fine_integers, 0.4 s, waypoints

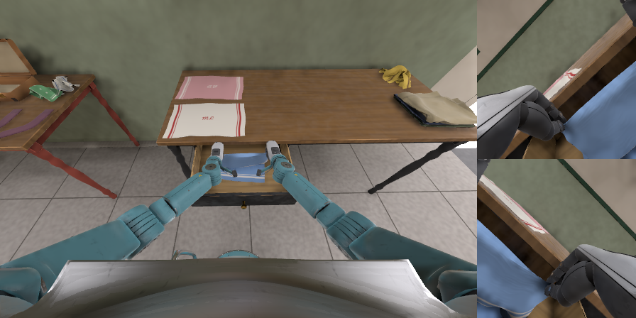R 613 -148 768, 50 1 -86, 86 2 50, 0, tips 15 31 124, 21 45 124, 4 43 123. L 605 88 767, 50 2 -87, -87 -2 -50, 0, tips 13 -42 123, 22 -47 125, 5 -43 123. Base. Head 0 55. Camera 124 0 1400, 57 0 -82, 0 -100 0
61322,-14792,76844,19037,19512,5282,0,1522,3103,12360,2088,4473,12368,401,4293,12333,60509,8840,76712,-19525,18965,-5030,0,1346,-4193,12306,2197,-4682,12453,476,-4328,12271,0,0,0,-13,9596

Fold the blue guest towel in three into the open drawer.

58895,-14761,76103,19875,20520,3855,0,1942,6716,10658,1784,2254,11082,578,3414,11775,58120,8840,76017,-20417,19912,-3705,0,1929,-7398,10472,1704,-2271,11046,510,-3508,11758,-4,-7,0,-13,9593
